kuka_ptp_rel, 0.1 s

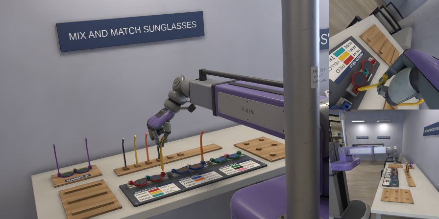R joints -4 92 124 37 -83 -92, 667 152 132, 15 0 -99, -2 100 0, 0, tips 14 40 121, 17 53 120, 7 32 71, -7 29 64, -17 31 56. Torso joints 699. Base. Camera -443 560 534, 91 -36 -22, -39 -92 -10

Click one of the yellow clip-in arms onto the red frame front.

PTP_REL {A1 -0.30, A2 0.07, A3 -5.1, A4 -0.80, A5 1.79, A6 2.80}
GRIP(0.1)
